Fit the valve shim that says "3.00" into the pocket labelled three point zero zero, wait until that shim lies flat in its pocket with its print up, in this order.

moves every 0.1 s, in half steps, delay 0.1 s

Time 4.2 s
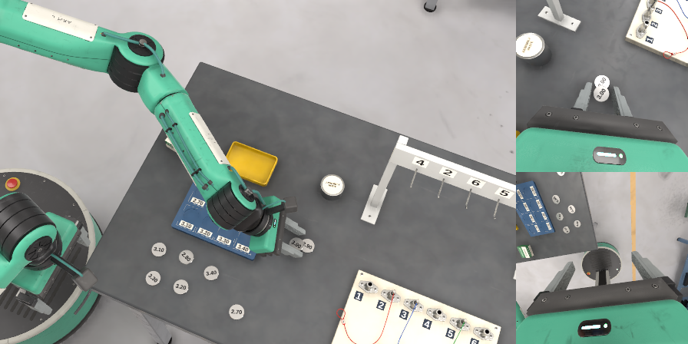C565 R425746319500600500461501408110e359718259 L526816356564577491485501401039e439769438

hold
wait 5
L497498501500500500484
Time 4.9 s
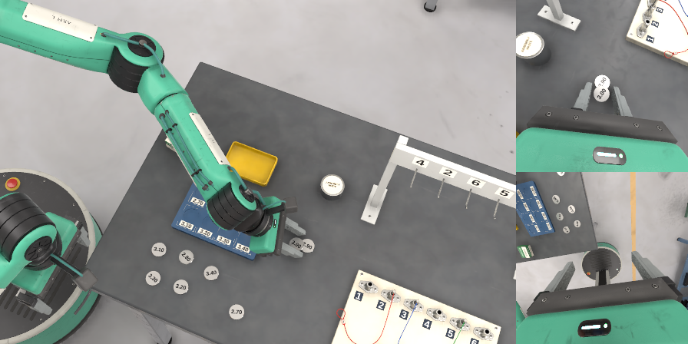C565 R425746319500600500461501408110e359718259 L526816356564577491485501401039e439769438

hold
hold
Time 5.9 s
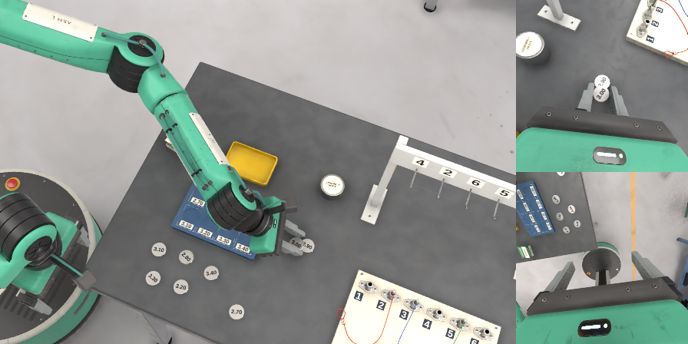C565 R425746319500600500461501408110e359718259 L526816356564577491485501401030e439770438

L495482504
L489468509499500497500
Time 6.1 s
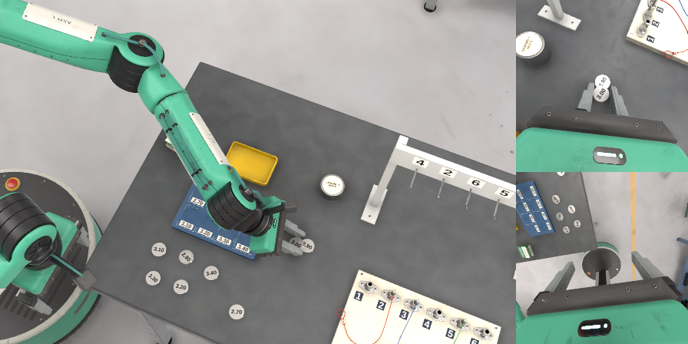C565 R425746319500600500461501408110e359718259 L525815356564577491485501401030e439769439

L472464520498500496500
L455470534499500494500
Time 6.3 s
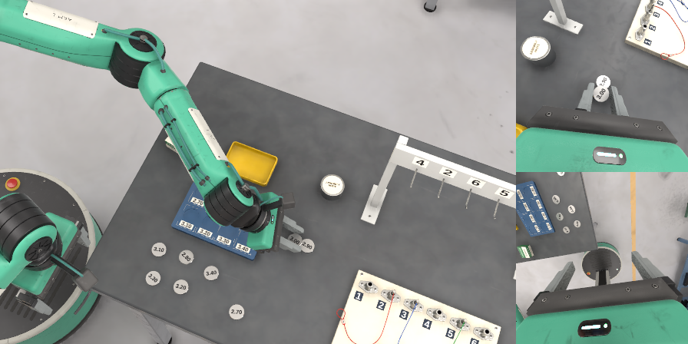C565 R425746319500600501461501408110e359718259 L523811358565576491485501401030e439769444

L444482546499500494500e499506569
L439494550499500494500e495508571
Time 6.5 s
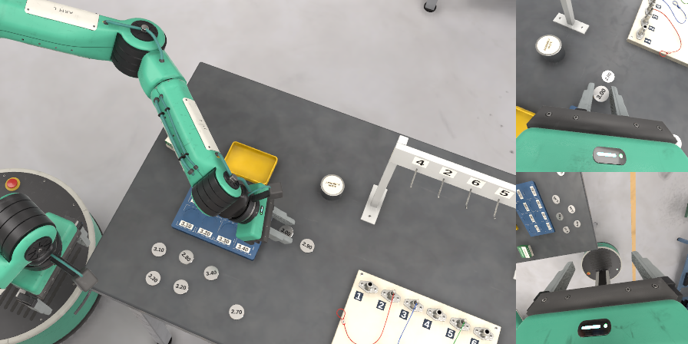C565 R425746319500600501461501408110e359718259 L518809362567574491485501401030e439770448

L442504545
L454512536499500497500
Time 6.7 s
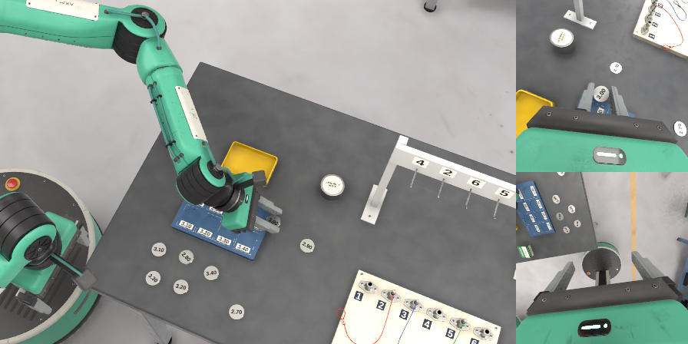C565 R425746319500600500461501408110e359718259 L510809368568573490485501401030e438771460

L467518523
L480518515499500497500
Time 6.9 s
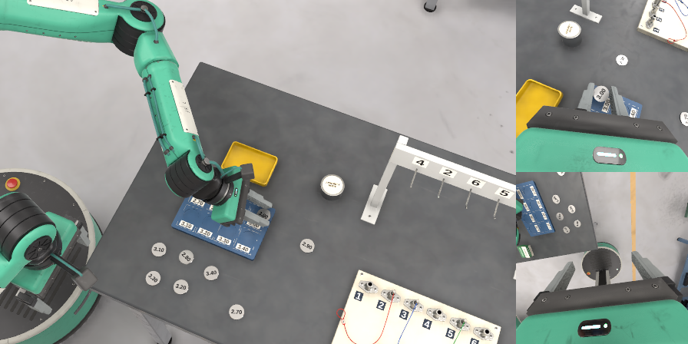C565 R425746319500600500461501408110e359718259 L507811371569572490485500401030e437773464

L490510508
hold
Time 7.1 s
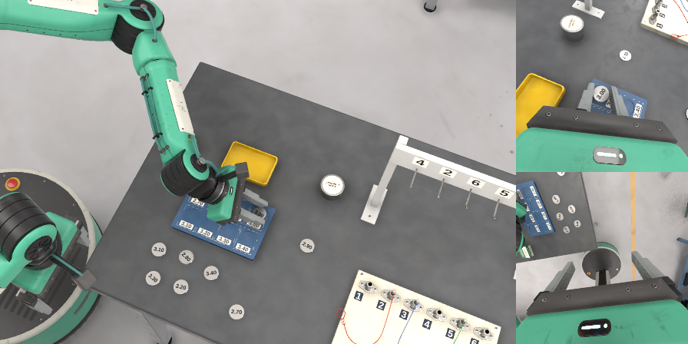C565 R425746319500600500461501408110e359718259 L506813372569571490485500401030e436774465

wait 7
L498498499
hold
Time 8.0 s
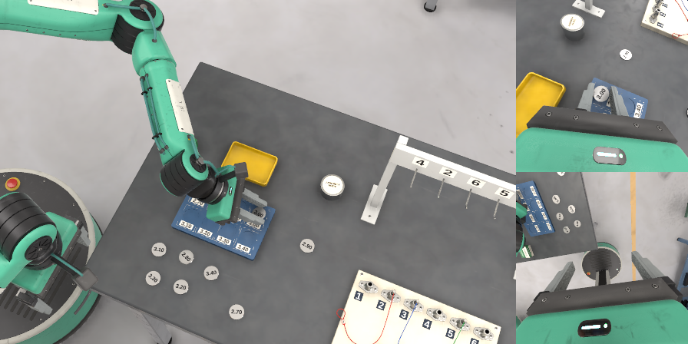C565 R425746319500600500461501408110e359718259 L506813372569571490485500401030e436774465

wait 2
L499498502
L498498503499500502500
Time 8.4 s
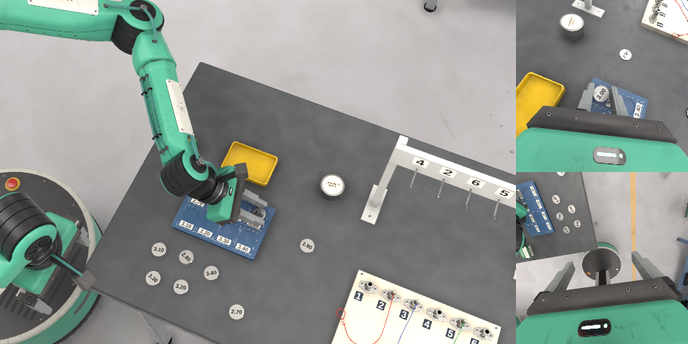C565 R425746319500600500461501408110e359718259 L506813372569571490485500401030e436774465

L498500503
L497502501
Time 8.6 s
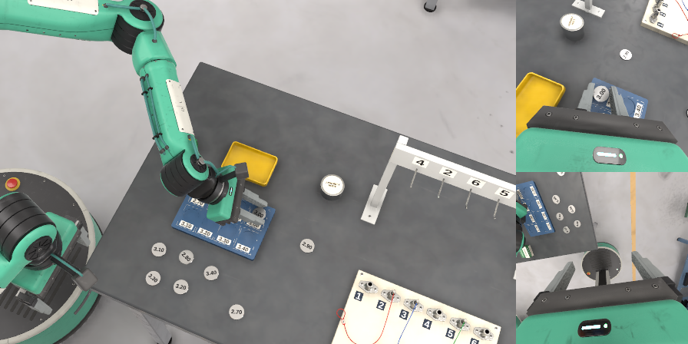C565 R425746319500600500461501408110e359718259 L506813372569572490485500401030e436774465

L497502501
L497502501
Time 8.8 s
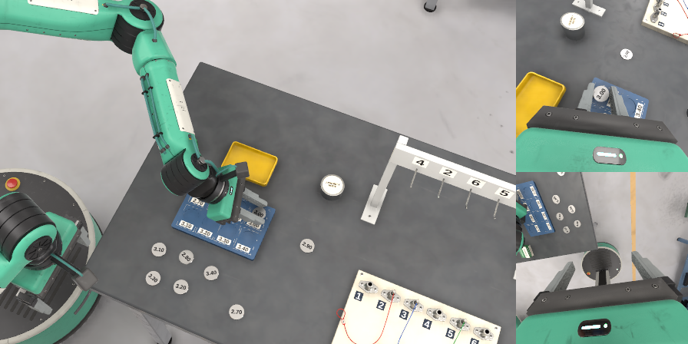C565 R425746319500600500461501408110e359718259 L506814372569572490485500401030e436774465

L497502501
L497498501
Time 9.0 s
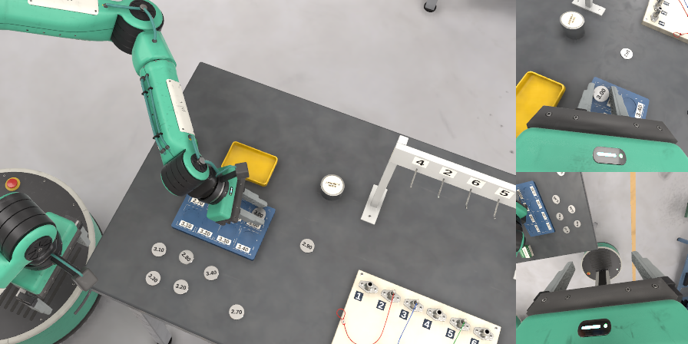C565 R425746319500600500461501408110e359718259 L506814372569572490485500401030e436774465

hold
hold
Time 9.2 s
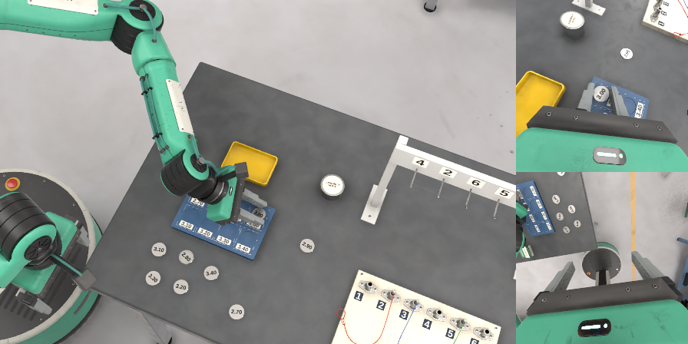C565 R425746319500600500461501408110e359718259 L506814372569572490485500401030e436774465

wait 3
L497498501
hold
L494498501
hold
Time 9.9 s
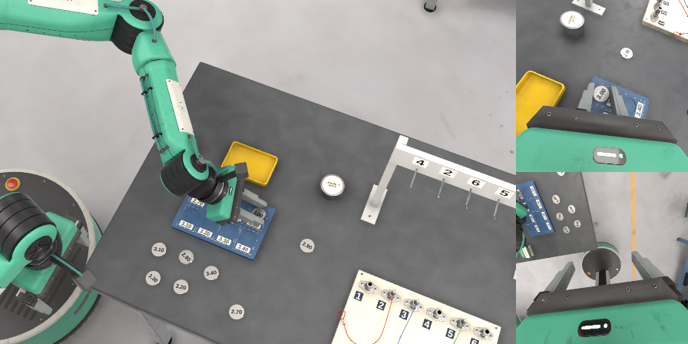C565 R425746319500600500461501408110e359718259 L506814372569572490485500401030e436774465

hold
hold
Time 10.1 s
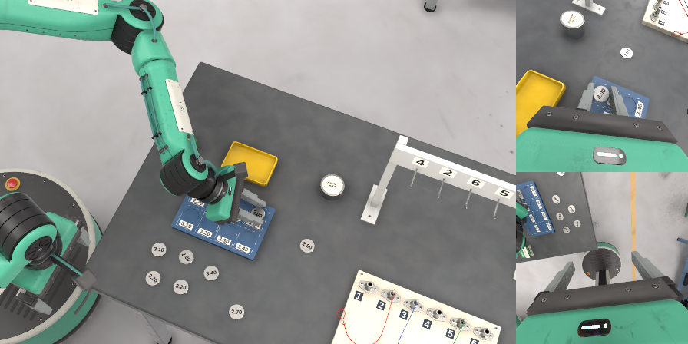C565 R425746319500600500461501408110e359718259 L505814372569572490485500401030e436774465

hold
L497500501500500500515
L497500501500500500506
hold
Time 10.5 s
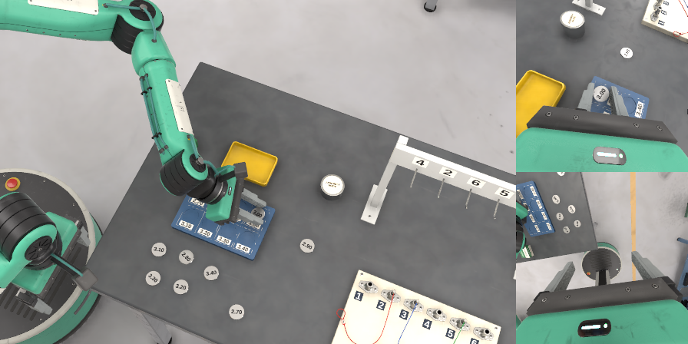C565 R425746319500600500461501408110e359718259 L505814372569572490485500401045e436774465

hold
L499498502
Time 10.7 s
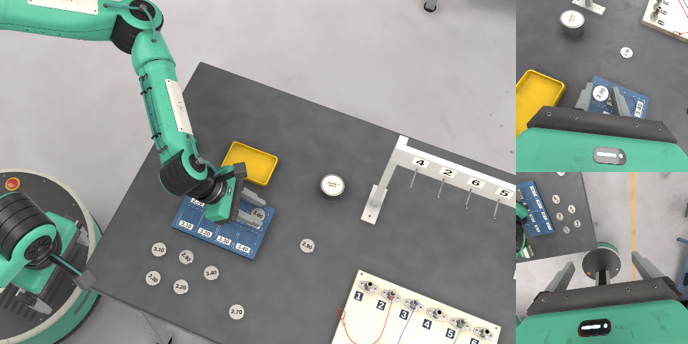C565 R425746319501600500461501408110e359718259 L505814372569572489485500401036e436775465

L496488502
L492472502500500500510
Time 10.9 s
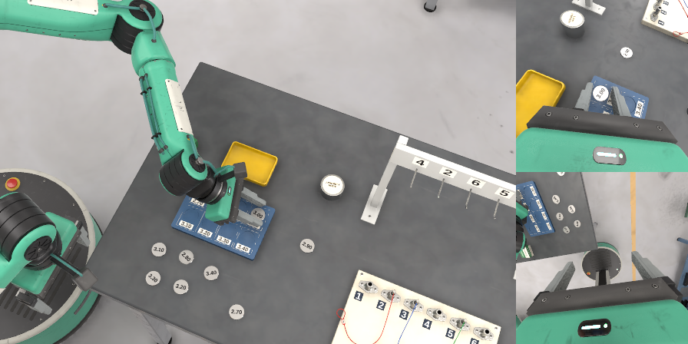C565 R425746319500600500461501408110e359718259 L505814372569572489485500401036e436775465

L481450504
L468436505
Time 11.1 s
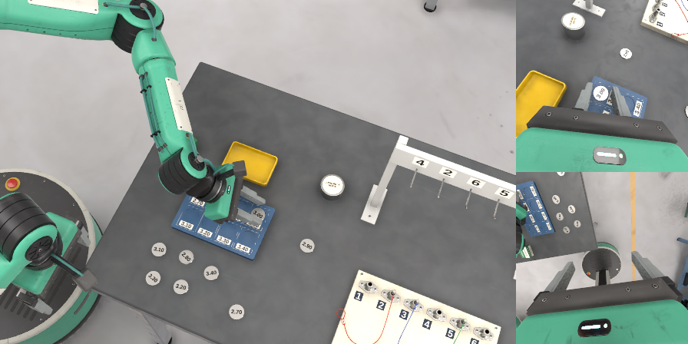C565 R425746319500600500461501408110e359718259 L504810372569572489485500401046e436773467

L457434507
L454440507e507478507
